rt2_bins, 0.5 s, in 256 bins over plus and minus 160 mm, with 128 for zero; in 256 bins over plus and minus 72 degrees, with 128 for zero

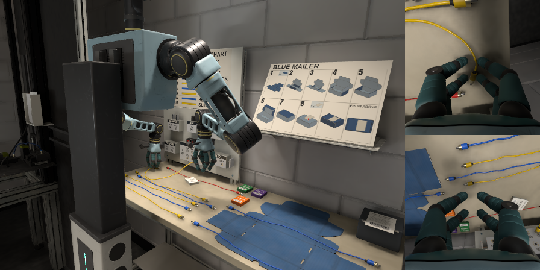R 331 -80 157, 0 0 -100, 15 99 0, 15, tips 19 -16 131, 19 15 131, -19 16 131, -19 -15 131. L 428 396 31, -10 2 -99, 26 97 0, 15, tips 18 16 131, 19 -16 131, -19 -16 131, -19 15 131. Base. Camera -466 -743 520, 75 63 -21, 65 -76 2

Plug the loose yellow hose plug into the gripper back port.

0 128 128 128 128 128 128 222 128 128 128 128 128 128 128 128 128 128 128 128 119 129 138 128 128 128 222 128 128 128 128 128 128 128 128 128 128 128 128 128 128 128
